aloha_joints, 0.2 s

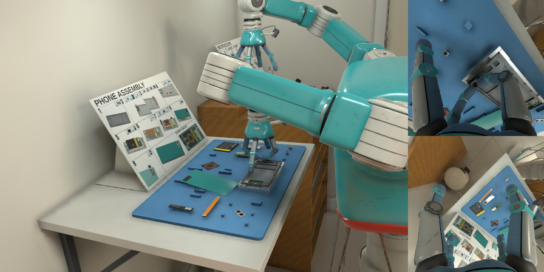R joints 111 77 -75 97 116 -106 -41, 436 -311 268, 0 0 -100, 1 100 0, 126, tips 0 -73 123, 72 0 123, 0 72 123, -72 0 123. L joints 112 14 -91 90 -73 71 -88, 361 -77 35, -1 1 -100, -100 2 1, 8, tips 0 11 111, 90 0 114, 0 -10 111, -90 0 113. Torso joints 340. Base. Camera 83 892 480, 40 -85 -33, -91 -39 -9
[1.951, 0.250, -1.596, 1.568, -1.272, 1.240, -1.533, 0.06, 0.000, 0.011, 0.111, 0.090, 0.000, 0.114, 0.000, -0.010, 0.111, -0.090, 0.000, 0.113, 1.930, 1.342, -1.305, 1.696, 2.031, -1.843, -0.724, 1.00, 0.000, -0.073, 0.123, 0.072, 0.000, 0.123, 0.000, 0.072, 0.123, -0.072, 0.000, 0.123, 0.340, 0.000, 0.000, 0.000]

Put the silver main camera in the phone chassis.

[1.953, 0.250, -1.600, 1.575, -1.280, 1.232, -1.516, 0.04, 0.000, 0.010, 0.110, 0.090, 0.000, 0.114, 0.000, -0.008, 0.110, -0.090, 0.000, 0.113, 1.930, 1.342, -1.305, 1.697, 2.031, -1.843, -0.724, 1.00, 0.000, -0.073, 0.123, 0.072, 0.000, 0.123, 0.000, 0.072, 0.123, -0.072, 0.000, 0.123, 0.340, 0.000, 0.000, 0.000]
